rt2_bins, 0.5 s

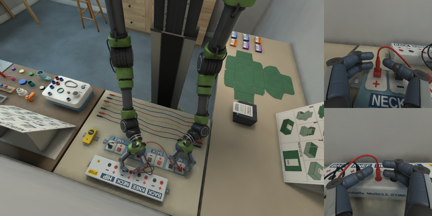R 595 -4 69, 99 8 -7, 8 -100 3, 18, tips 0 -18 130, 12 17 130, -12 17 131. L 511 222 52, 99 8 -8, 8 -100 -3, 18, tips 0 18 130, 12 -17 131, -12 -17 130. Base. Camera 664 124 810, -52 -10 -85, -28 96 6

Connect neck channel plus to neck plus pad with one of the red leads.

0 128 128 160 128 128 128 220 128 128 128 128 128 128 128 128 128 128 128 161 128 128 128 220 128 128 128 128 128 128 128 128 128 128 128 128
